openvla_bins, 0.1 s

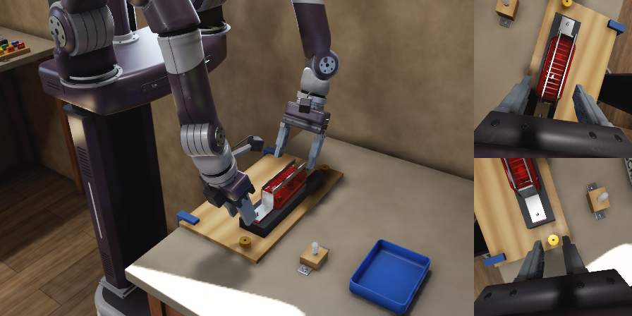R 10 112 991, 31 66 68, 70 32 -64, 33. L 136 -1 1140, -24 94 23, -86 -32 39, 72. Base. Camera 723, -3 -85 -53

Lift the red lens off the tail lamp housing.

128 128 128 137 146 131 90 124 132 125 121 132 130 203 128 128 128
